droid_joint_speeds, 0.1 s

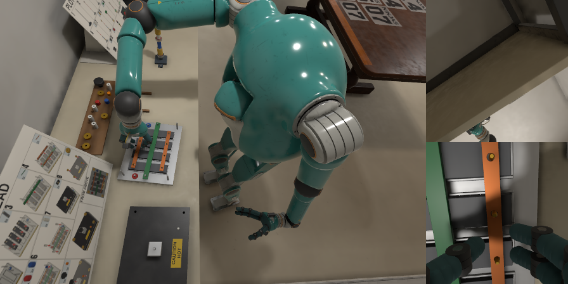R joints 87 35 -83 94 -104 77 -80, 455 -41 811, 6 -2 -100, 93 -36 7, 22, tips 0 -20 146, 12 19 147, -12 19 147. L joints -11 4 36 25 -42 103 -107, 102 323 610, 97 -19 14, 7 81 58, 126, tips 0 75 145, 12 -74 147, -12 -74 147. Torso joints 469. Base. Camera 381 390 1544, -24 -44 -86, -95 29 12

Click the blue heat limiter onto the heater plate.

[0.03, 0.22, 0.14, 0.06, 0.16, 0.15, 0.60, 0.83, 0.000, 0.000, 0.000, 0.000, 0.000, 0.000, 0.000, 0.000, 0.000, -0.01, -0.01, 0.00, 0.02, 0.00, -0.01, 0.00, 0.00, 0.000, 0.000, 0.000, 0.000, 0.000, 0.000, 0.000, 0.000, 0.000, 0.000, 0.000, 0.000, 0.00]
